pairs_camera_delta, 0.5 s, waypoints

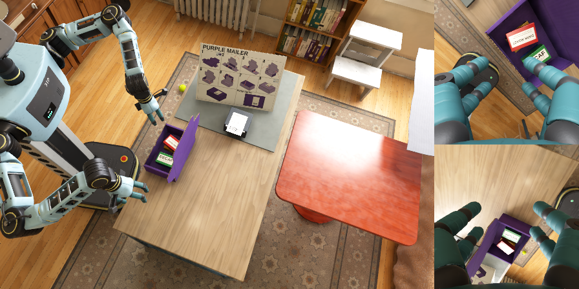R -291 181 1007, 24 44 86, -97 8 22, 62, tips 19 -38 131, 19 40 131, -19 40 131, -19 -40 131. L -265 -122 1225, 10 44 89, 50 75 -43, 41, tips 19 28 131, 19 -29 131, -19 -29 131, -19 29 131. Base. Camera 2094, 5 -43 -90

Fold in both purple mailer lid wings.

R: position x=+84 y=-57 z=+109 rotation rx=-0.7 ry=+12.8 rz=+15.7 grip=-34 thumb thumb_x=+0 thumb_y=+16 thumb_z=+0 index index_x=+0 index_y=-18 index_z=+0 middle middle_x=+0 middle_y=-18 middle_z=+0 ring ring_x=+0 ring_y=+19 ring_z=+0 | L: position x=+145 y=-56 z=+27 rotation rx=-13.7 ry=-9.0 rz=-29.8 grip=-32 thumb thumb_x=+0 thumb_y=-12 thumb_z=-1 index index_x=+0 index_y=+15 index_z=-3 middle middle_x=+0 middle_y=+14 middle_z=-3 ring ring_x=+0 ring_y=-15 ring_z=-3 | base forward=+0 left=+0 turn_left=+0.0
